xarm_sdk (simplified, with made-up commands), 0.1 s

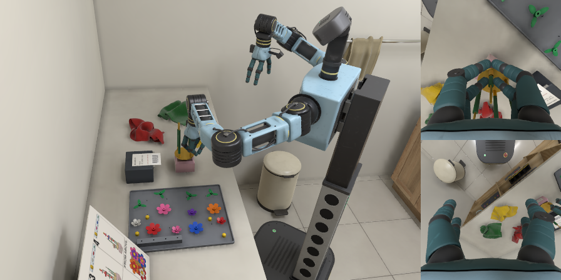R 345 -50 1189, 0 0 -100, 0 100 0, 112, tips 19 -66 131, 19 66 131, -19 66 131, -19 -66 131. L 435 291 959, 0 0 -100, 24 97 0, 0, tips 19 8 130, 19 -7 129, -19 -11 131, -19 12 130. Base. Camera -180 1256 1855, 40 -70 -59, -85 -53 6
right.set_servo_cartesian([345.0, -50.5, 1189.0, -179.9, -0.1, 180.0])
right.set_gripper_position(850)
right.move_thumb(18.6, -65.8, 131.2)
right.move_index(18.6, 65.7, 131.2)
right.move_middle(-18.6, 65.7, 131.2)
right.move_ring(-18.6, -65.7, 131.2)
left.set_servo_cartesian([435.4, 290.9, 958.7, 179.9, -0.1, 166.0])
left.set_gripper_position(0)
left.move_thumb(18.6, 8.2, 129.8)
left.move_index(18.6, -7.1, 129.2)
left.move_middle(-18.6, -11.0, 130.7)
left.move_ring(-18.6, 11.8, 130.5)
base.move(0.0, 0.0, 0.0)

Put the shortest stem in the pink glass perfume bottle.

right.set_servo_cartesian([344.5, -50.9, 1189.2, -179.9, 0.0, 180.0])
left.set_servo_cartesian([431.6, 292.2, 977.2, 179.9, -0.1, 166.0])
left.set_gripper_position(173)
left.move_thumb(18.6, 19.9, 130.8)
left.move_index(18.6, -19.6, 130.8)
left.move_middle(-18.6, -21.1, 131.2)
left.move_ring(-18.6, 20.5, 131.0)
